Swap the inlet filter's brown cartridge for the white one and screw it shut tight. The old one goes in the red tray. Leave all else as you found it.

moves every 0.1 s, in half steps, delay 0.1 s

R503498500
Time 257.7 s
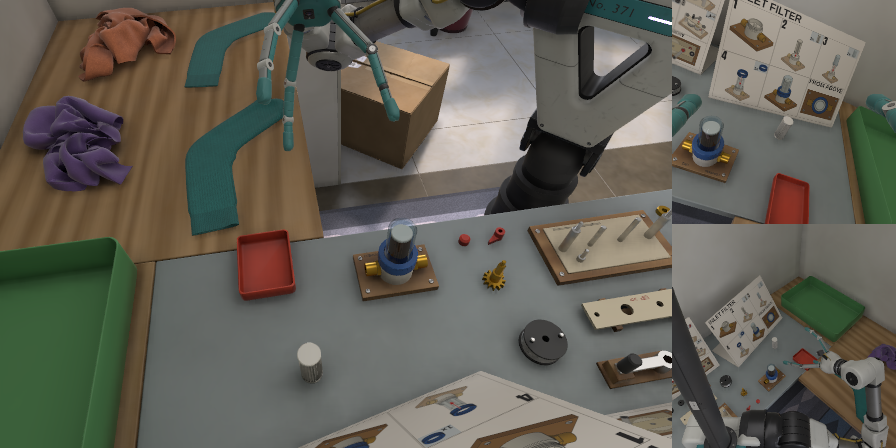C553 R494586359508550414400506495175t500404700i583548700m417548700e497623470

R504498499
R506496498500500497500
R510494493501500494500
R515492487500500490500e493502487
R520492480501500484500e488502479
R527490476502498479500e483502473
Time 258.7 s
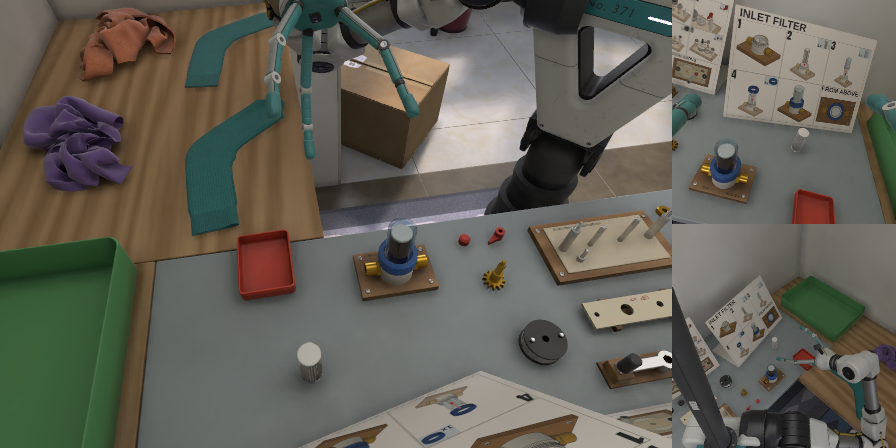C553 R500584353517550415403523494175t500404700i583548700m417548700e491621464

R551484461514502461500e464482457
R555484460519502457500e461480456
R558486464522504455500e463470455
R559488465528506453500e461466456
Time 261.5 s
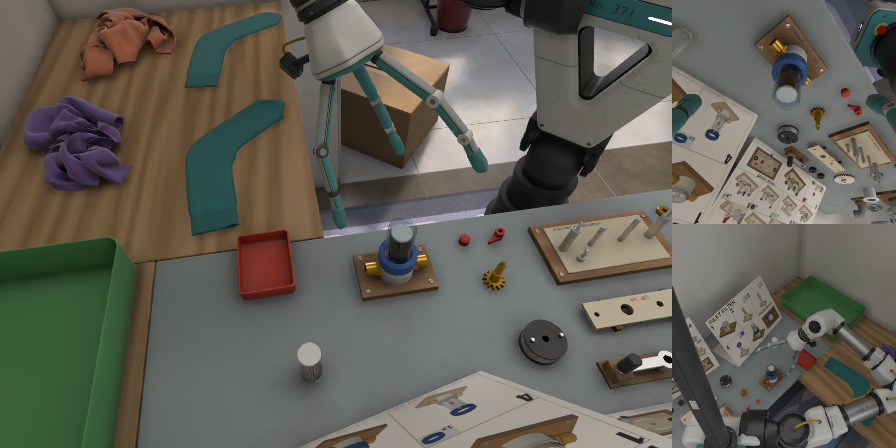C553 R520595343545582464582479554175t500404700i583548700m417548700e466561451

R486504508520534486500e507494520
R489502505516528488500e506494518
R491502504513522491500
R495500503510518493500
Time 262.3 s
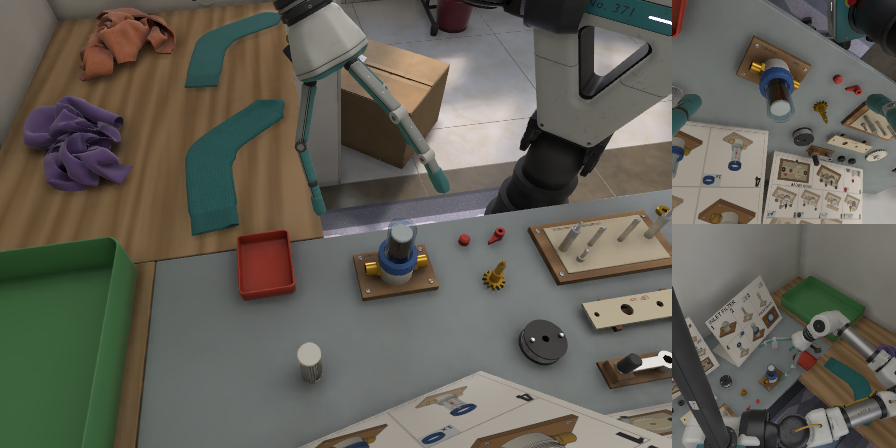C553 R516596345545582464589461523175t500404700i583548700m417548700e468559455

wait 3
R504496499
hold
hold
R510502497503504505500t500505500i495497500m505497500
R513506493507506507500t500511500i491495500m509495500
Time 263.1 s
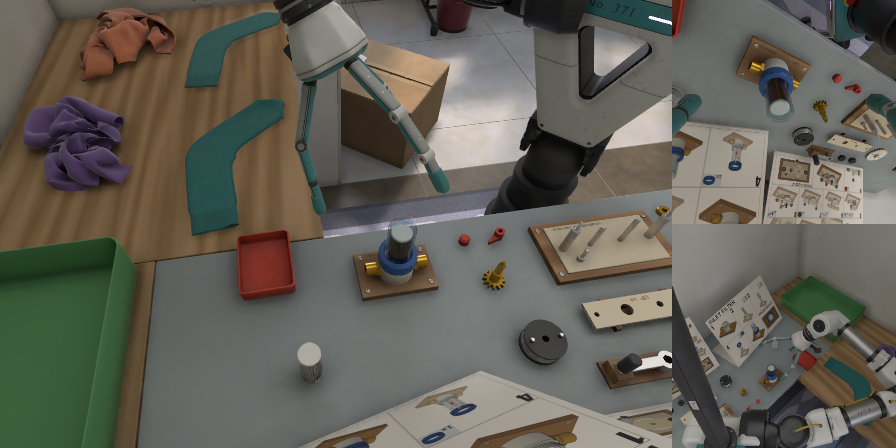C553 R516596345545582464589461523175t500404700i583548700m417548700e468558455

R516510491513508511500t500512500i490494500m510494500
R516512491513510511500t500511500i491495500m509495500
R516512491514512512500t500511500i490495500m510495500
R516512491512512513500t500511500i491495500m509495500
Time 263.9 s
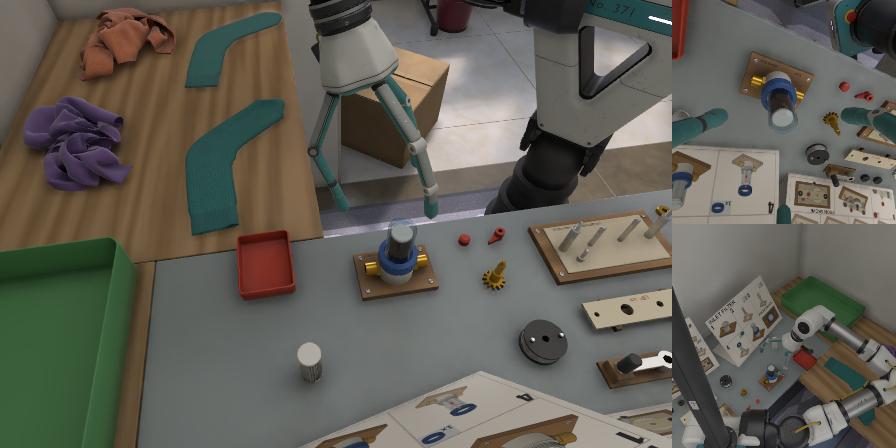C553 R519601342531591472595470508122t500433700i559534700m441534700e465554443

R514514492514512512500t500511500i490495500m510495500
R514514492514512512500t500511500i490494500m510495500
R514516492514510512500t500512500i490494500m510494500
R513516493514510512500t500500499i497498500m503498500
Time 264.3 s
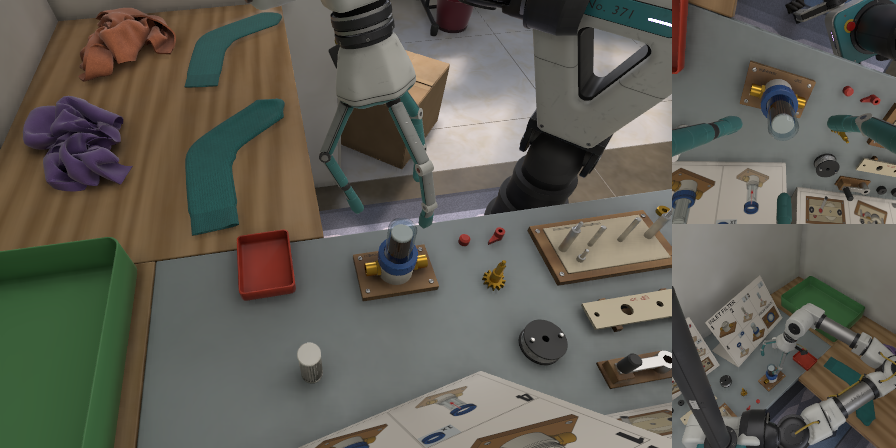C553 R520604341524594477597476499093t500449700i546527700m454527700e464549435

R513516493514510512500t500510498i488493498m512493498
R511516492514512512500t500503500i498499500m502499500
R511516492513512511500t500501501i498499500m502499500
R510518493511510512500t500499501
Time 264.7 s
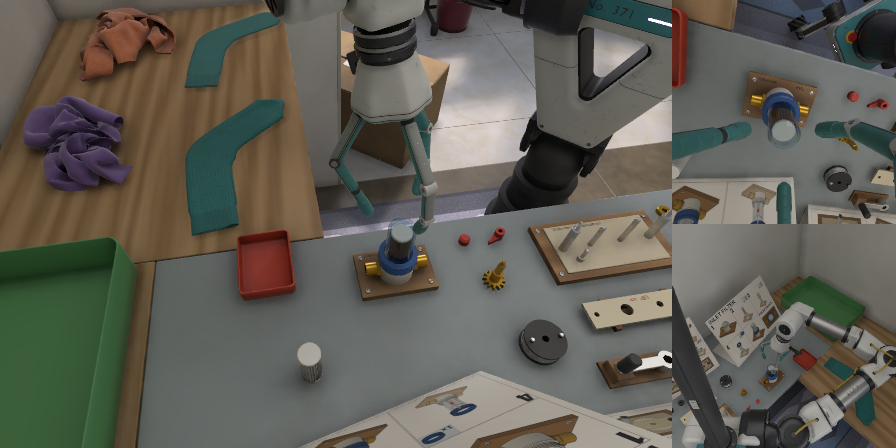C553 R521607340516597484598483491069t500459699i535520699m464521699e464546426

R509518496511510512500
R509518496514510512500
R509518496514512512500
R508518494514512512500
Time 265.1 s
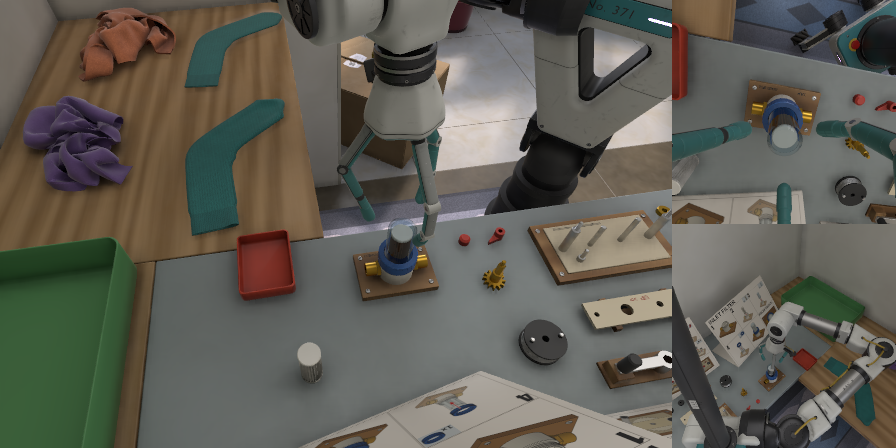C553 R522611340509599490598490484073t500457700i537521699m463522699e465543418

R509518496513510511500
R508522497513510511500
R506534498
R506544498
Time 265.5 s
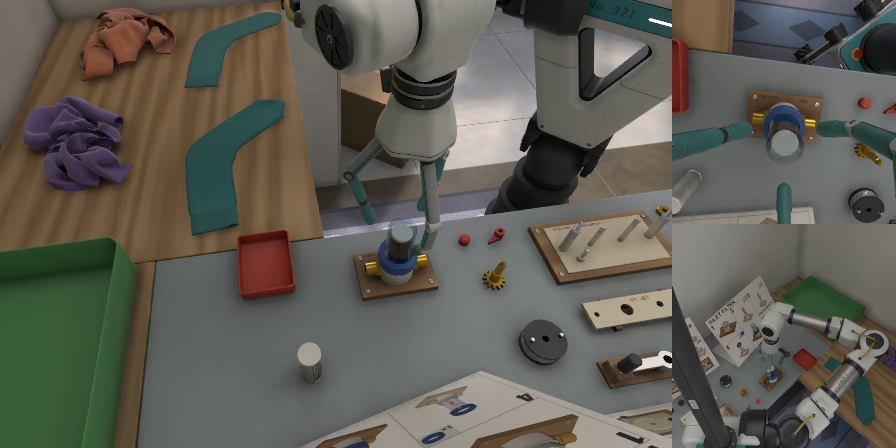C553 R523615340502600498597498477073t500457700i537521699m463522699e466541409

R504552499
R503552500
R503550500
R503544500
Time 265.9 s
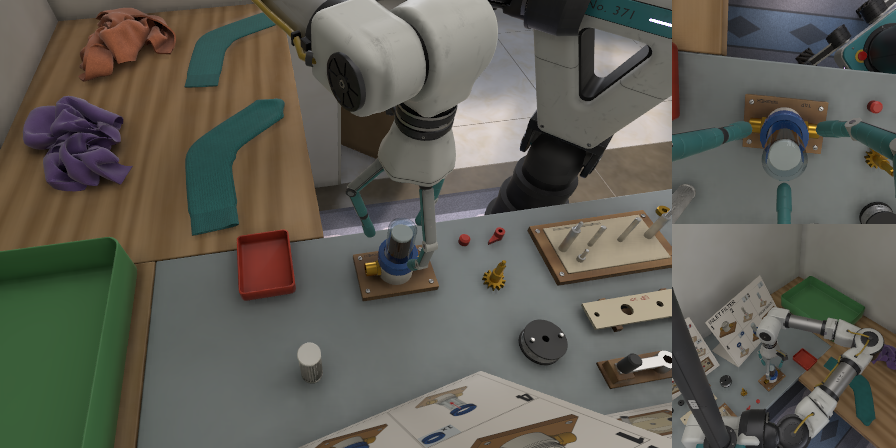C553 R523623339500600500597500476073t500457700i537521699m463522699e466544406

R503538500e497514502
R503532500
R503526500
R503520500
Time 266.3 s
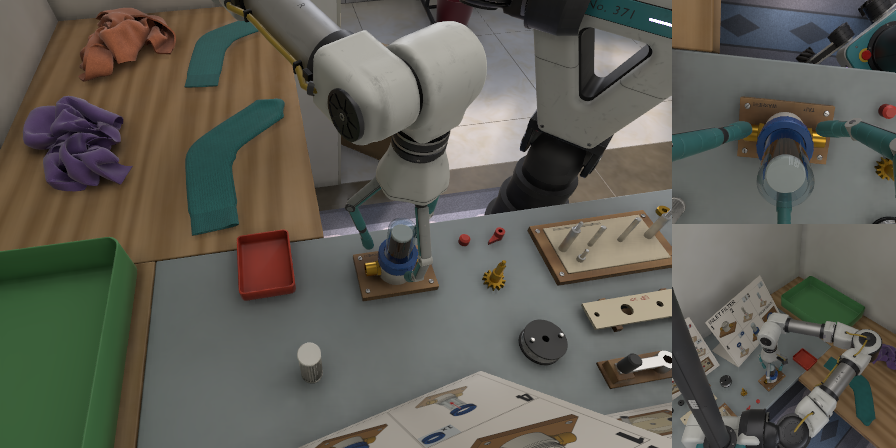C553 R523630339500600500597500475073t500457700i537521699m463522699e465547405

hold
hold
hold
hold
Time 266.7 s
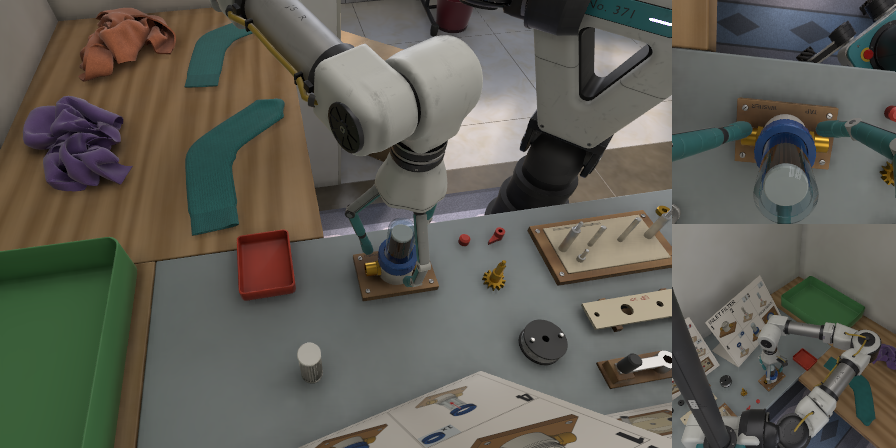C553 R523633339500600500597500476073t500457700i537521699m463522699e465548405

Rt500506500i495497500m505497500
Rt500511500i490494500m510494500
Rt500512500i490494500m510494500
Rt500504499i495497499m505497499
Rt500514496i481489495m517490495
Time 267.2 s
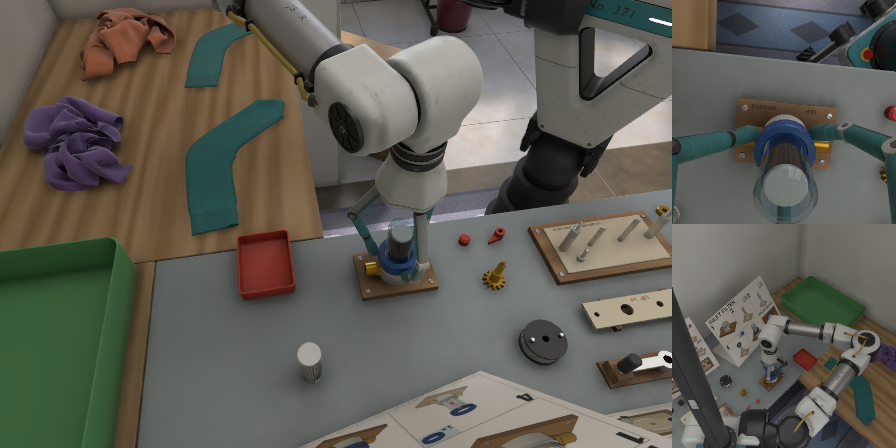C553 R523633339500600500597500476055t500467700i530517700m471517700e465548405

Rt500528491i465480487m534481487
Rt500536488i456474481m543475482
hold
R504498499500494500500t500534489
R504496499500480500500
R504496502501468502500
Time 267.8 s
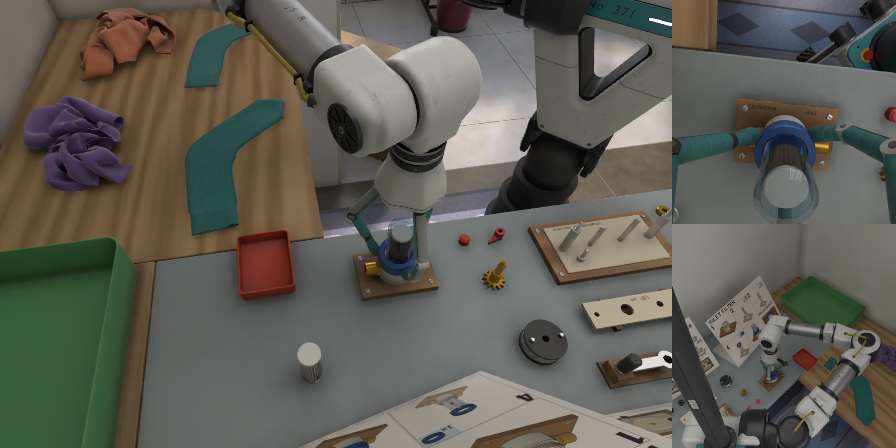C553 R523633339501600500597499477051t500469698i528516699m473517699e465548405

R504496502500462503500
R504496502498460501500
R504496502500460500500
R504496502500444500500
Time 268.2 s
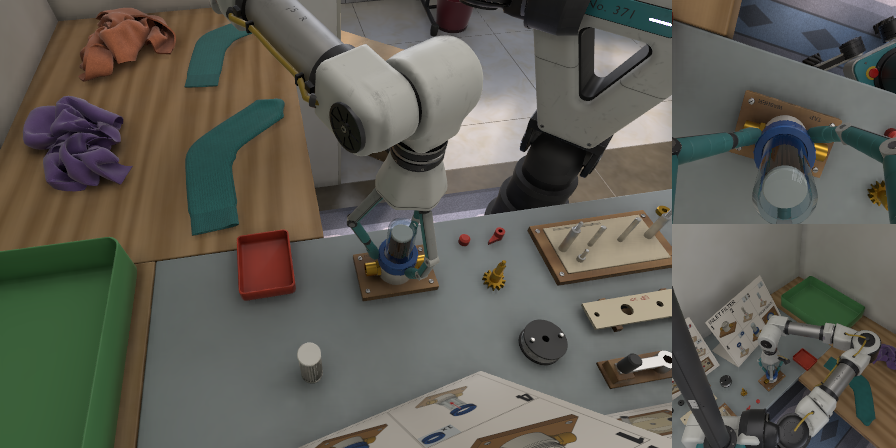C553 R523633340500600500600500499051t500469698i527516699m472516699e465549405

R504496502501414502500e498506504
R504496502501390502500
R504496502501376502500e498504504
R504496502500370500500
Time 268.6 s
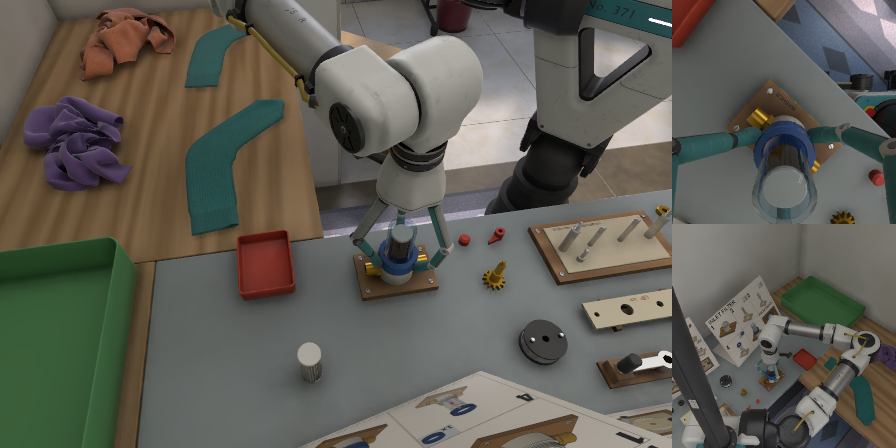C553 R523633339500600500588500547051t500469698i527516699m472516699e465550405

R504496502500368500500
R504496502500368500500e497508507
R504496502500368500500
R504496502500368500500
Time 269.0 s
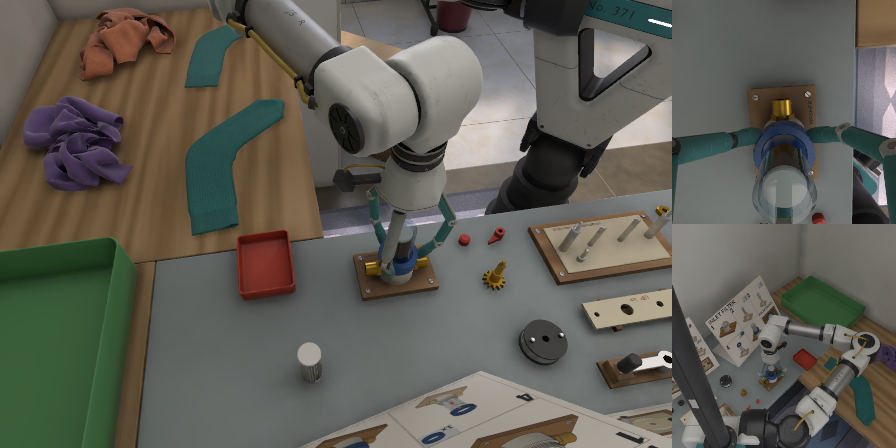C553 R523633339501600500531500595051t500469698i527516699m472516699e465551405

R502496503500368500500
R502496503498368501500e499506508
R502496503498368501500
R502496503500368500500
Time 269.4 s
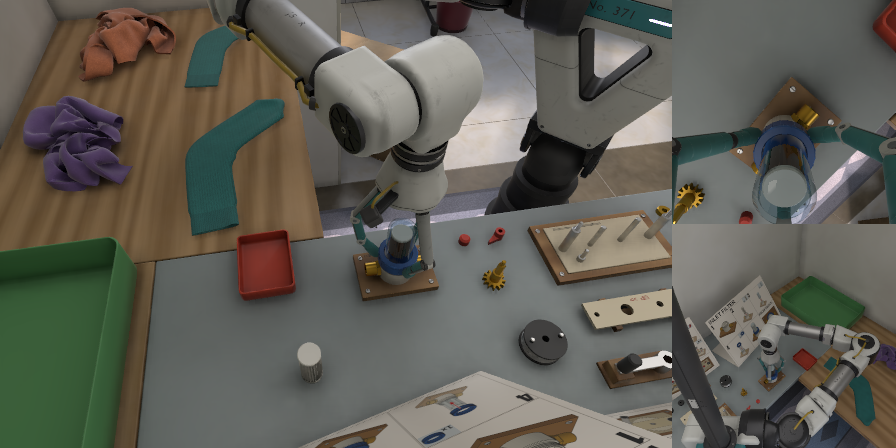C553 R523633339500600500456500590051t500469698i527516699m472516699e464553405

R502496503501368502500
R501496502501368502500e498508504
R501496502500368500500
R501496502500370500500
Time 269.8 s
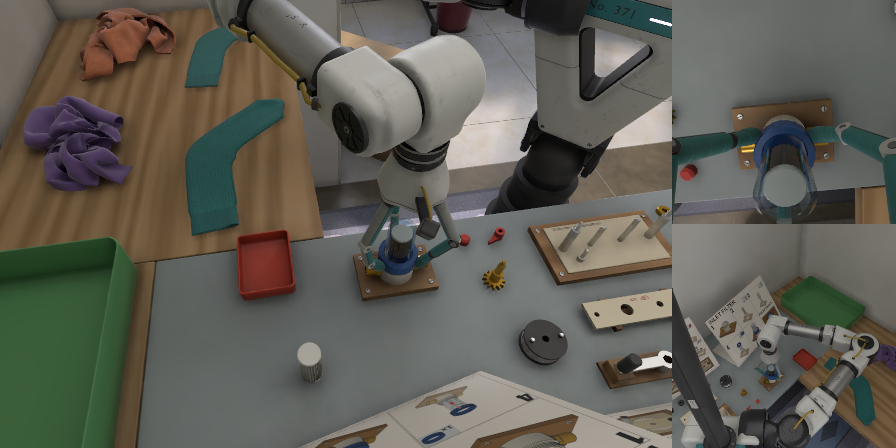C553 R523633339500600500406500534051t500469698i527516699m472516699e464554405

R501496502500370500500e497506510
R501496502500370500500
R501496502500368500500
R501496502500368500500e499506506
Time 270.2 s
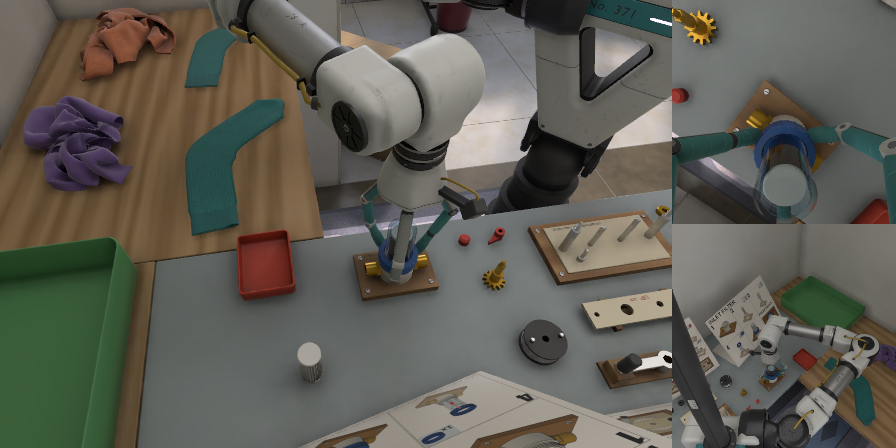C553 R523633340500600500409500460051t500469698i527516699m472516699e464555405

R500496500500368500500
R500496500500370500500
R502496499501370502500e496506505
R502496499501394502500t500517496i478486493m522487493
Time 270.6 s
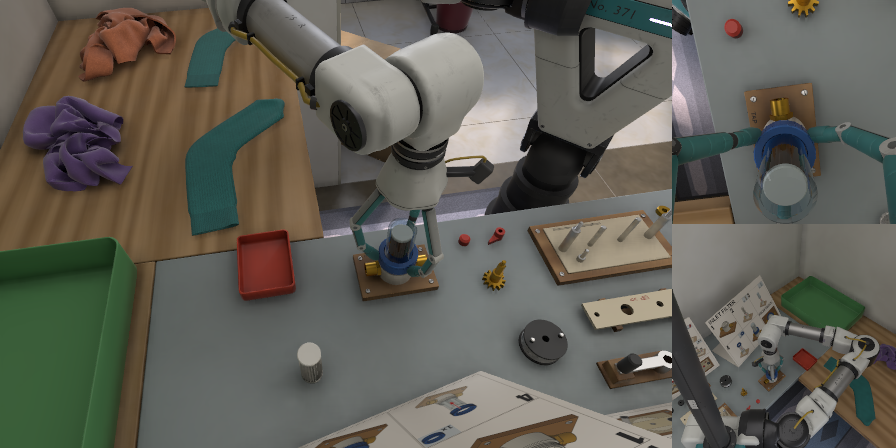C553 R523633340500600500463500407051t500469698i528516699m472516699e464556406

R503496500501436502500t500501500i499500500m500500501
R503496500500498500500t500499500i501501500m499501500
R503496500500560500500t500499500i501501500m499501500
R503498500500606500500t500499500i501500500m499501500e499496506
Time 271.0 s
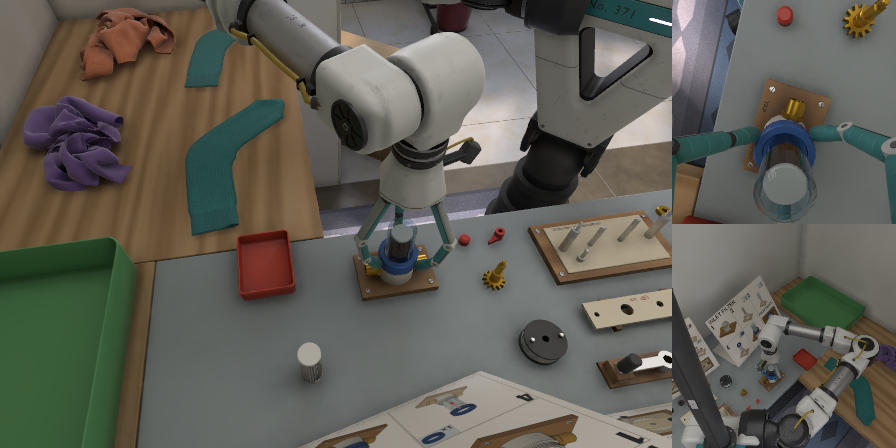C553 R523632340500600500491500400056t500467699i530517699m471518699e464556405

R503498500500630500500t500498500i501501500m498500500
R503498500500638500500i501501500
R503498500500640500500e501492504
R503498500500640500500i501501500
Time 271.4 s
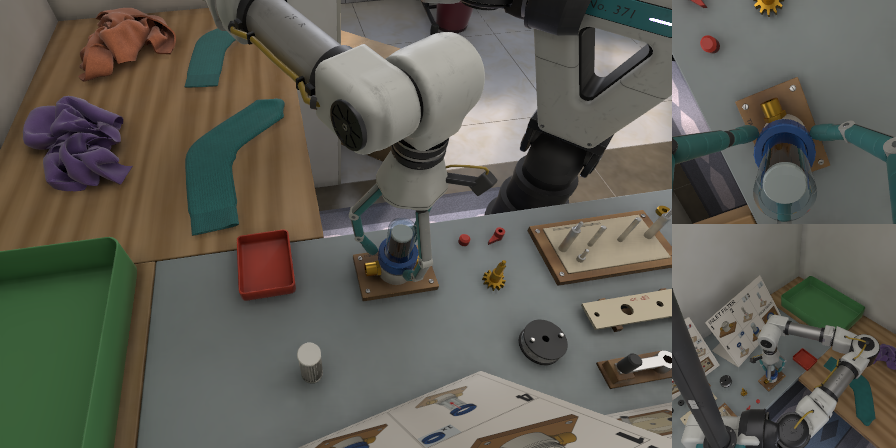C553 R523632340500600500426500432059t500465699i531518699m469518699e464555405

R503498500498640501500t500499500m499501500
R503498500498640501500t500498500e499494508
R503498500500640500500i501500500
R503498500500640500500t500499501m499500500
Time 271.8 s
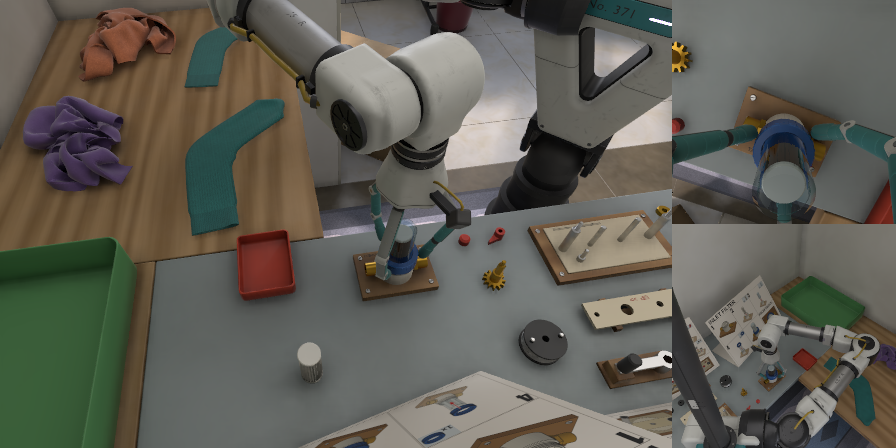C553 R523632340500600500400500508061t500463699i532519699m468519699e464554405

R503498500500640500500t500499501e501494504
R503498500500640500500
R503496500498640501500
R503496500498640501500e499492508
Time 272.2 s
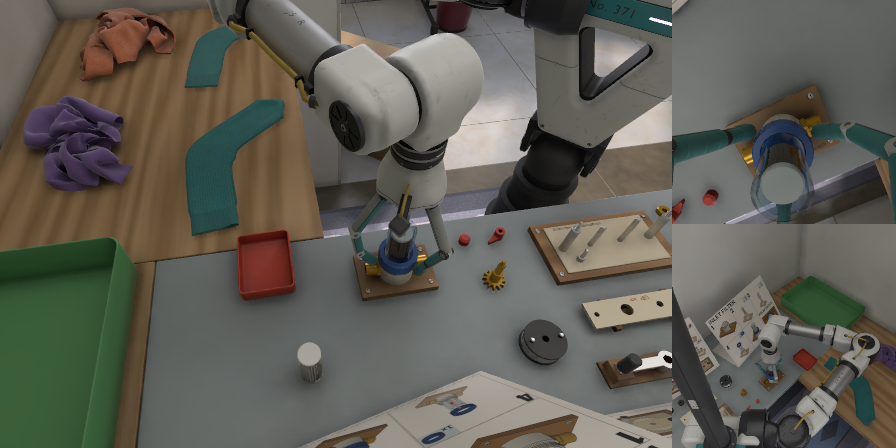C553 R523632340500600500438500578063t500462700i533519699m467519699e464553405

R503498500500640500500
R503498500500640500500
R503498500500640500500e502490503
R503498500500640500500
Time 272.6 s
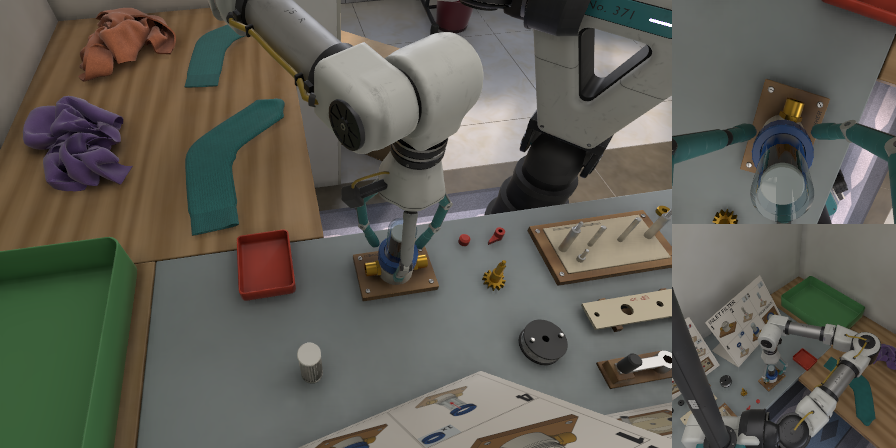C553 R523632340500600500515500599063t500462700i533519699m467519699e464552405

R504498499500640500500
R503498500500640500500
R503498500500640500500e502490503
R503498500500640500500
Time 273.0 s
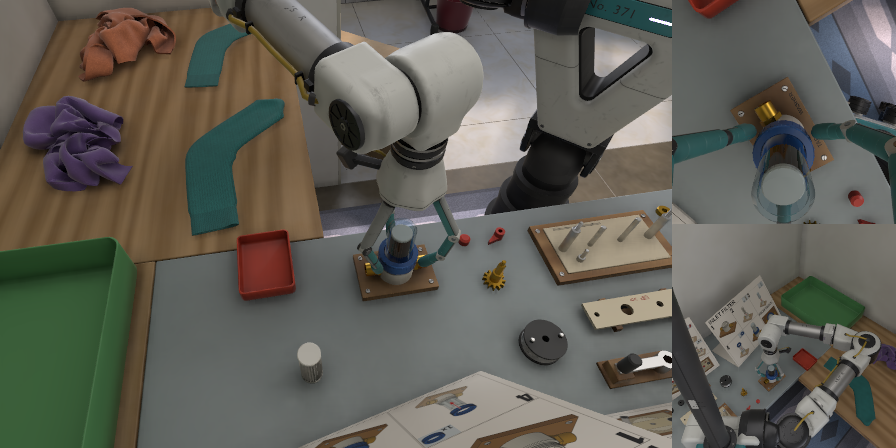C553 R523632340500600500583500556063t500462700i533519699m467519699e465550405

R503498500500640500500
R503498500500616500500t500505500i496498500m504498500
R503498500500574500500
R503496500500536500500t500505500i496498500m504498500
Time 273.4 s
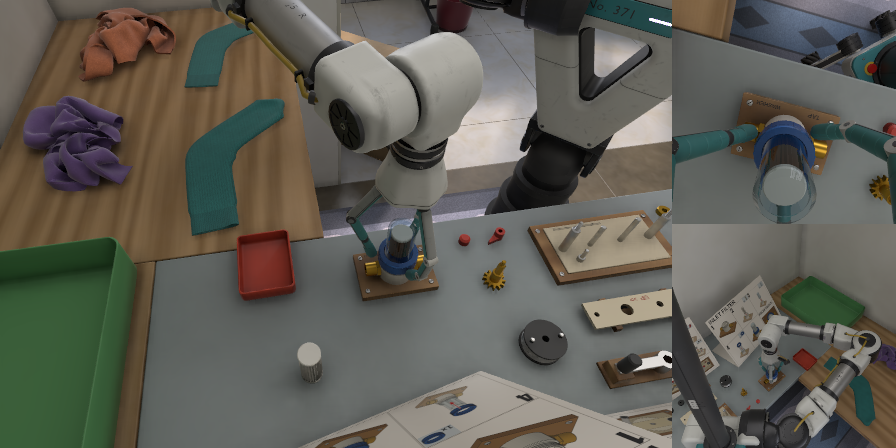C553 R523632340500600500599500485058t500465700i531518699m469518699e465548406

Rt500504500i496498500m499500500
R503498500t500513497i484491496m516490496
Rt500526492i468482489m533480489
Rt500534488i457476482m543475482
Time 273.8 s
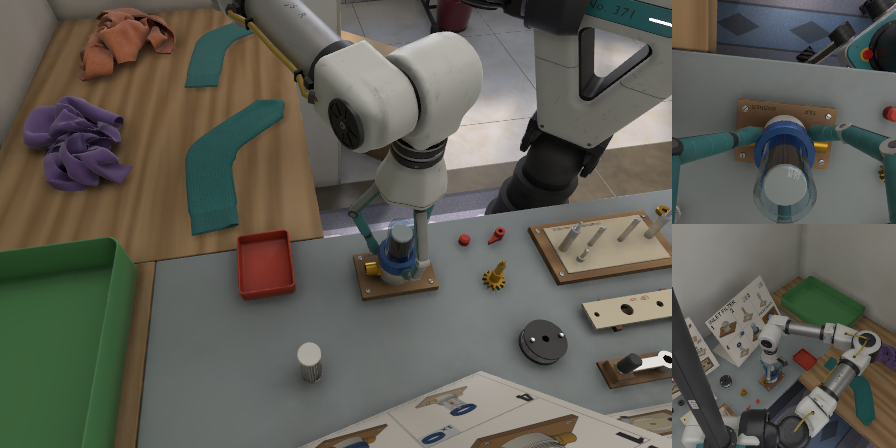C553 R523632340500600500597499475052t500469699i528516699m471517699e465548406

Rt500531490i460478484m539477484
R504496499501492502500t500528491i463480486m536479486
R506496501501454502500t500526492i464481487m535479487e498500504
R504496499501410502500i465481487m534480487
R504496499500378500500t500526492e497504507
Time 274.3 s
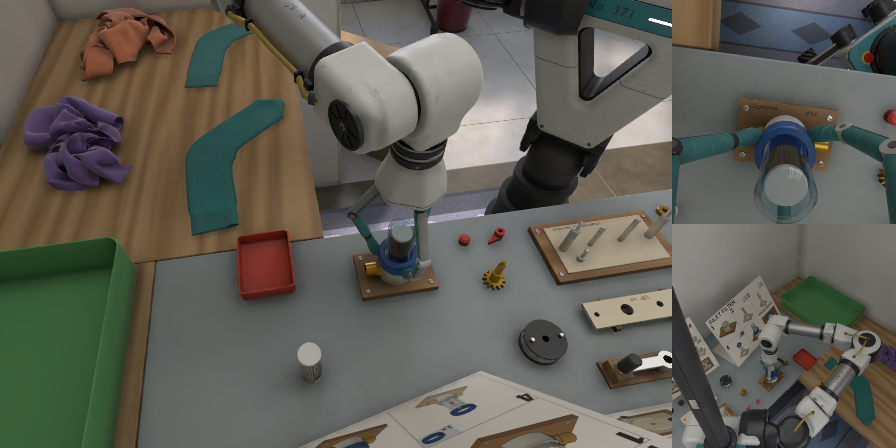C553 R523632340500600500598500483051t500470699i528516699m472516699e465548405

R504496499500364500500i466481487m535481487
R506496501500358500500
R504496502500358500500
R504496502500358500500e497510507
